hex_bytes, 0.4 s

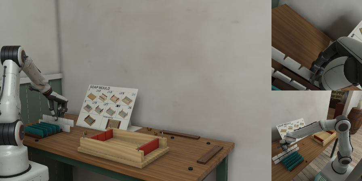R -527 483 1905, 0 100 0, 57 0 82, 0, tips 21 57 176, 34 77 178, 9 77 178, -14 57 91, -30 56 82. Base. Camera 558, 0 16 99, 100 2 0

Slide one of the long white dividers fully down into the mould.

8077FB6B0800800800FFF8008237E17F77DC7ED7FD7E17EA80280C7BD80780D7D3800800800
